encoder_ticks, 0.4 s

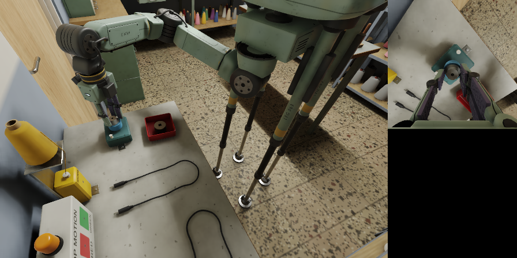R joints 77 105 -77 100 -72 100 89, 669 -199 93, 0 0 -100, -88 -47 0, 34. Torso joints 603. Base. Camera 751 318 530, -43 -51 -74, -77 64 1
2921,3246,1177,3187,1226,3185,3055,34,603,0,0,2048

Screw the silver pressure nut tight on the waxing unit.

2920,3239,1183,3187,1221,3193,2480,34,603,0,0,2048
